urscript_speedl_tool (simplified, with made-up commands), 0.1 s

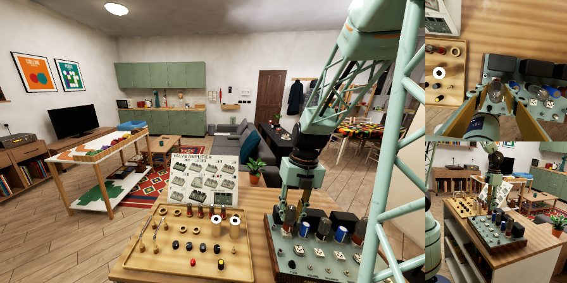R 316 491 475, 0 100 0, 99 0 -16, 45. Base. Head -17 20. Camera 1545, 0 34 94, 100 0 0

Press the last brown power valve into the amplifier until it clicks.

speedl(in_tool([-0.002, 0.000, 0.021, 0.00, 0.00, 0.00]), a=5)
rq_move(204)
set_base([0.000, 0.000, 0.00])
set_head([0.00, 0.00])
